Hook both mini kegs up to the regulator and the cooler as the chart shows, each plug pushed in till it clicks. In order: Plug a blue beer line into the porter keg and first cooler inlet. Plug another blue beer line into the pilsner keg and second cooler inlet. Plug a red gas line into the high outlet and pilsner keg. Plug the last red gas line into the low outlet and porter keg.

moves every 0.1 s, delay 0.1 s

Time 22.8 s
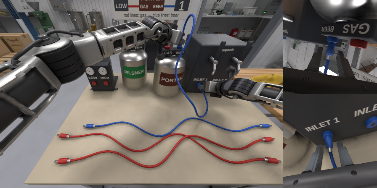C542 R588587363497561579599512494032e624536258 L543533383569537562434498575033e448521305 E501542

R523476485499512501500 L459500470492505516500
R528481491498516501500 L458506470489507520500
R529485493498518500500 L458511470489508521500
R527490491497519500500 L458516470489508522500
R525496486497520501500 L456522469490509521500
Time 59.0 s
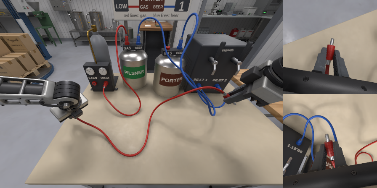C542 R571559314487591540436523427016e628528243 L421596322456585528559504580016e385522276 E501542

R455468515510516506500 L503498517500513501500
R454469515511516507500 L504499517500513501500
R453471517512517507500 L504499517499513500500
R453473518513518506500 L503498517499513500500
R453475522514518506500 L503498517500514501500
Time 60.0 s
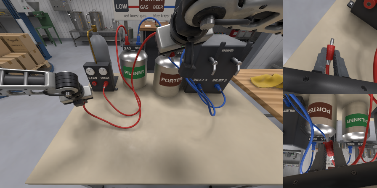C542 R522529339508560580403522494016e589504291 L425594341474586544592508539016e385520277 E501542

R505490554518516505500e479506511 L505499518500515501500
R515492555518515505500e488509508 L504499518499514501500
R523496555517513505500e493510506 L504499518499513501500
R527499553515511504500 L504499519499512500500e506496506
R527503549512510503500 L503501523500510500500
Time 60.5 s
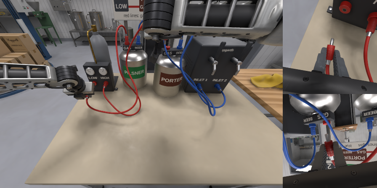C542 R526523371531531590405508531016e576508298 L427593353486586549599510510016e387519279 E501542

R525508543510508503500e493511506 L502502526500508500500
R518511532506504502500e495504503 L500504522500505500500
R512509520503502501500e498502501 L500503517
R507506509e499502501 L500501509
hold
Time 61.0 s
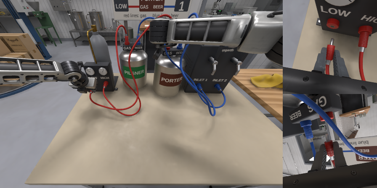C542 R535527388540520589409500541016e573511300 L428595364491586550599510500016e392520284 E501542

L500500500
R500500500
hold
hold
hold
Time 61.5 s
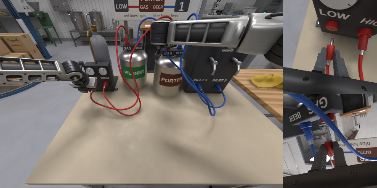C542 R535528389540520589409500541016e573511300 L428595365491586550600510500016e392520284 E501542

hold
L500500500499501501500
hold
L500500500500500500500
hold
R499501500 L499499501
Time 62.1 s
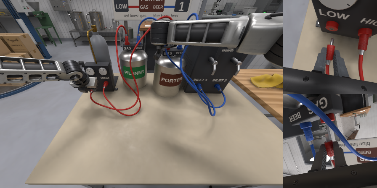C542 R535528389540520589409500541016e573511300 L428595365491586550599510500016e392520284 E501542

R496505499500500501500 L498497504
R494509498 L497495508500501500500
R494512499e494498501 L497495511
R496513500e494496500 L497496512
R498512500e496500501 L498499510
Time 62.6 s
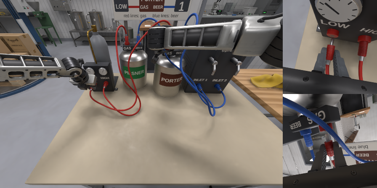C542 R533533388540520590409499541016e571511300 L426593369491586550599510499016e394520285 E501542

R499510500 L500500508
R500508500 L500500506
R500507500 L500500506
hold
hold
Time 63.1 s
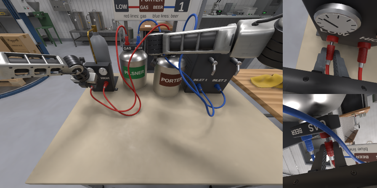C542 R532535388540520590409499541016e571512301 L426593372491586550599511499016e395520287 E501542

R500504500498500501500
hold
hold
R500508501498500500500 L500500505
R500512501 L500500509501501500500
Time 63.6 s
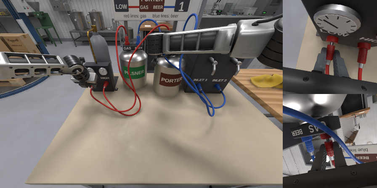C542 R532536389540520589409499541016e571512301 L426593372491587549599511499016e395520288 E501542

R501516501497500501500 L501499512502501500500
R501522502495500501500 L501499515
R501524502494500501500 L501499517503501499500
R501522502494500501500 L501499515
L501498515504501500500
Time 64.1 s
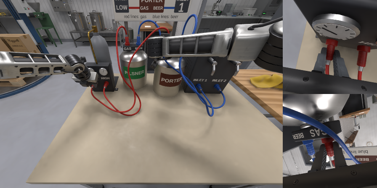C541 R533538389539520590409499540016e571514302 L426593375492587549599510498016e397521290 E501542

L501499514
R500514501496500501500 L500499509503500500500
R500506500498500501500 L500500504501500500500
R500501500499500501500 L500500501
R501497499500501500500 L500500499
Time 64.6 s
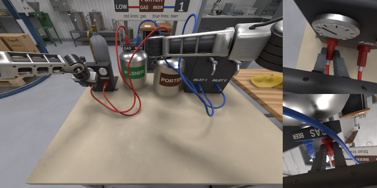C542 R532537388539520590408499540016e571513301 L426593373492587549599510499016e396521288 E501542

L501500499500500500500
hold
hold
R500499499500500500500
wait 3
R500499499500500500516 L500500499500500500516
hold
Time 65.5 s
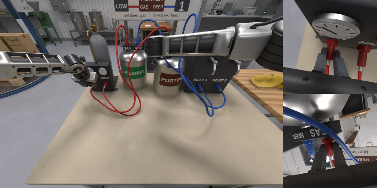C542 R532537388540520589409499541019e571513301 L426593373491587549599510499019e396521287 E501542

L500500499
R498500496500500500500e499495499 L500497497
R495497490e497487497 L500491494
R490492479e498485496 L501482487
R486491470e499487496 L502475481
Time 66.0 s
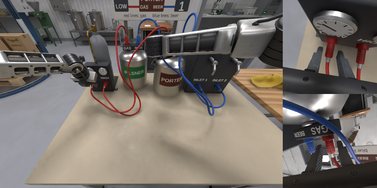C542 R531536385540520590409499541032e570509300 L426590371491587549599511499032e394518285 E501542

R483488463e498487496 L502471475
R481485459e492478493 L502471471
R480483457e487470490 L501472468
R479482457e482464486 L501475466
R481483461e481465484 L500480467
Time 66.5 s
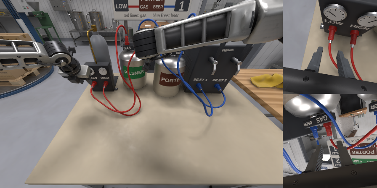C542 R521528363539520590408499540032e565495295 L427574355491586550599510499032e385512273 E501542

R484484466e483471484 L500484471
R488488475e486477486 L500489478
R492492484e490485490 L500493486
R496497492 L500497493
hold
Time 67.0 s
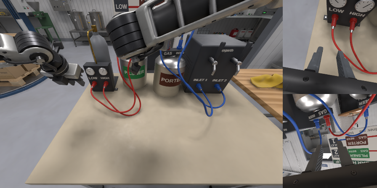C542 R514521349540520590409499541032e559485289 L427568344491586550599510499032e381512266 E501542

hold
hold
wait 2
L500501501
hold
hold
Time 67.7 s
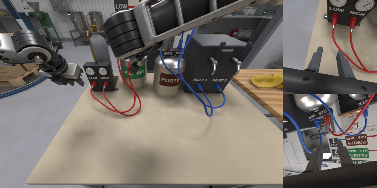C542 R514521348540520590409499541032e559484289 L427568343491587549599510499032e380512266 E501542

hold
hold
hold
hold
hold
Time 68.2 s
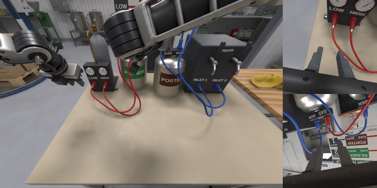C542 R514521348540520590409499541032e559484289 L427568343491587549599510499032e380512266 E501542

hold
hold
hold
hold
hold
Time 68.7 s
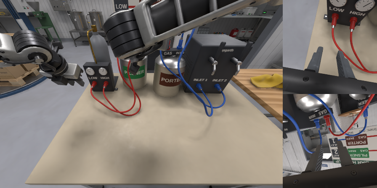C542 R514521348540520590409499541032e559484289 L427568343491587549599510499032e380512266 E501542

done
